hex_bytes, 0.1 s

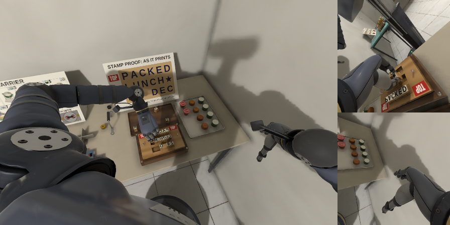R 328 448 208, 0 100 0, 49 0 87, 96, tips 15 -12 123, 21 106 124, 4 106 125, -13 107 122, -28 104 102. L -86 599 311, 21 98 -6, -29 12 95, 6, tips 15 -32 124, 16 -60 126, 7 -45 63, -10 -42 56, -22 -42 51. Base. Head 29 52. Camera 709, 0 79 61, 100 0 0

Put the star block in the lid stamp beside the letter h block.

8008008008008008000008008008008008008008008008008008008008008008008167FF85A7EE8157E1FFF8008008008008008008008008007F47F77F6800800800800800800800800
